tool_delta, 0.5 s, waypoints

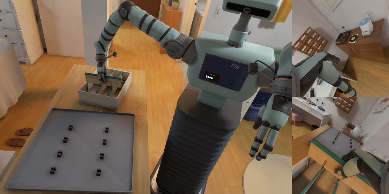R -175 614 962, 26 96 -5, -19 0 -98, 0, tips 13 33 105, 19 45 105, 3 46 105. L 296 306 292, 0 100 0, 46 0 89, 81, tips 13 10 103, 18 -89 104, 3 -90 105. Base. Camera 749, 7 59 80, 99 -12 0

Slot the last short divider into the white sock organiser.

R493499528497493501499t502514494i499491496m500494497 L500500500 B500500500
